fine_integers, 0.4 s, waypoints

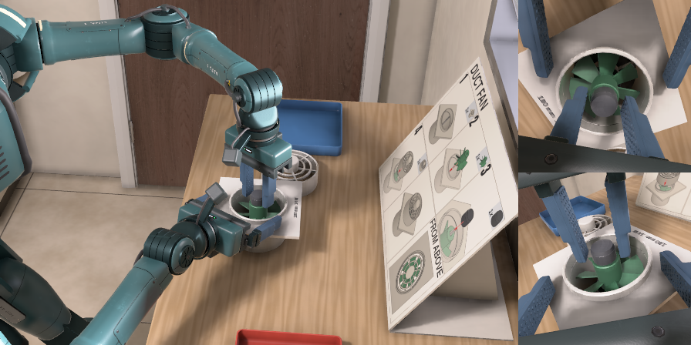R 504 38 79, 52 81 -28, 84 -54 0, 110. L 523 67 92, 1 0 -100, -76 65 -1, 36. Base. Camera 546 -974 941, -2 79 -61, 100 3 1
50354,3817,7886,-18774,-10272,-14034,11000,52349,6656,9174,-13102,28514,-88,3620,0,0,0

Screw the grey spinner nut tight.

50423,3631,6238,-19226,-10466,-13669,11000,52439,6669,8974,-24309,19781,-143,3620,-8,1,1
